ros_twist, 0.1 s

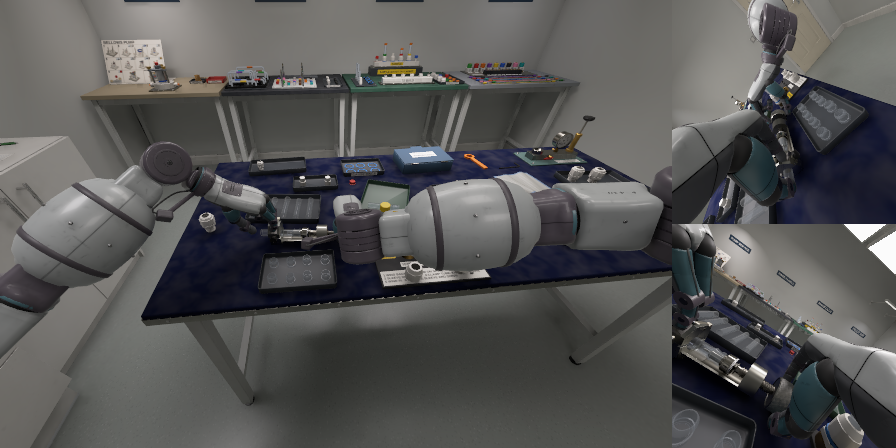R 781 -36 37, 39 0 -92, 92 -2 39, 35, tips 21 16 153, 22 88 155, 9 55 93. L 770 181 60, 27 -12 -95, -1 99 -13, 18, tips 21 -32 153, 23 -85 155, 9 -55 93. Base. Head -1 40. Camera 252 -3 505, 76 -2 -64, -2 -100 0

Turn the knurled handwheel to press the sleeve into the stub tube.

right_twist: {linear: {x: 0.000, y: 0.000, z: 0.000}, angular: {x: 0.01, y: 0.52, z: 0.00}}
right_gripper: {position: 0.018}
right_thumb: {thumb_x: 0.010, thumb_y: 0.129, thumb_z: -0.020}
right_index: {index_x: 0.020, index_y: -0.114, index_z: -0.030}
right_middle: {middle_x: 0.000, middle_y: -0.010, middle_z: -0.030}
left_twist: {linear: {x: 0.000, y: 0.000, z: 0.000}, angular: {x: 0.00, y: 0.00, z: 0.00}}
left_gripper: {position: 0.014}
left_thumb: {thumb_x: 0.000, thumb_y: 0.000, thumb_z: 0.000}
left_index: {index_x: 0.000, index_y: 0.000, index_z: 0.000}
left_middle: {middle_x: 0.000, middle_y: 0.000, middle_z: 0.000}
cmd_vel: {linear: {x: 0.000, y: 0.000}, angular: {z: 0.00}}
head: {pan: 0.00, tilt: 0.00}
